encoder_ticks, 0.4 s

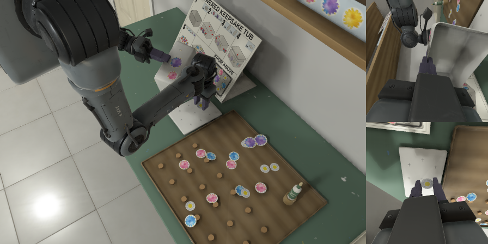R joints -2 -1 -8 93 -12 -88 15, 421 -158 76, 4 4 -100, 11 -99 -3, 31. L joints 34 45 -96 98 22 22 -64, 385 -2 221, 35 -94 -5, 25 14 -96, 2. Torso joints 606. Base. Camera -89 -654 923, 38 45 -81, 76 -66 -1
2025,2035,1954,3103,1906,1044,2214,31,2439,2555,957,3168,2297,2293,1316,2,606,0,0,2048

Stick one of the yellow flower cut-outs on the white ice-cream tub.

1927,2006,1939,3362,2062,1014,2437,28,2438,2554,957,3167,2298,2293,1315,0,606,0,0,2048
